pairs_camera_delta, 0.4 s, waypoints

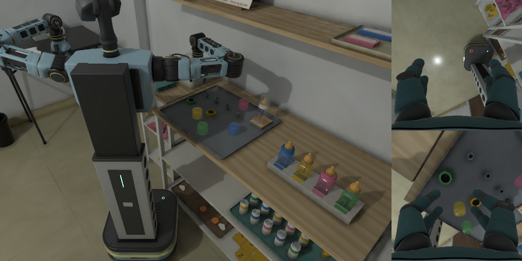R 12 -296 1519, 1 78 62, 99 8 -11, 56, tips 19 -36 131, 19 36 131, -19 36 131, -19 -36 131. L -678 -342 1396, 0 78 62, 100 0 0, 112, tips 19 66 131, 19 -66 131, -19 -66 131, -19 66 131. Base. Camera 893, 0 -78 -62

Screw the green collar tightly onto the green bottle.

R: position x=-42 y=+53 z=+66 rotation rx=+0.2 ry=-15.6 rz=-11.9 grip=-1 thumb thumb_x=+0 thumb_y=+0 thumb_z=+0 index index_x=+0 index_y=+0 index_z=+0 middle middle_x=+0 middle_y=+1 middle_z=+0 ring ring_x=+0 ring_y=-1 ring_z=+0 | L: position x=+0 y=+0 z=+0 rotation rx=+0.0 ry=+0.0 rz=+0.0 | base forward=+0 left=+0 turn_left=+0.0
